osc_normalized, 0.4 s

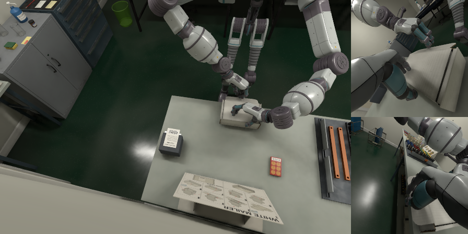R 553 -21 65, 3 10 -99, 35 93 11, 9, tips 21 43 153, 30 73 154, 6 72 154. L 740 4 85, 8 -32 -94, 60 77 -21, 72, tips 21 -11 154, 30 -104 155, 6 -104 155. Base. Camera 1292 -138 1094, -43 -21 -88, -24 96 -12

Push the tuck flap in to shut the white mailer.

[-0.209, -0.001, 0.165, 0.000, 0.007, 0.000, 0.80, 0.000, 0.000, 0.000, 0.000, 0.000, 0.000, -0.001, 0.000, -0.004, -0.002, -0.001, 0.002, -0.015, 0.013, 0.000, -0.16, 0.000, 0.000, 0.000, 0.000, 0.000, 0.000, 0.000, 0.000, 0.000, 0.000, 0.000, 0.000]
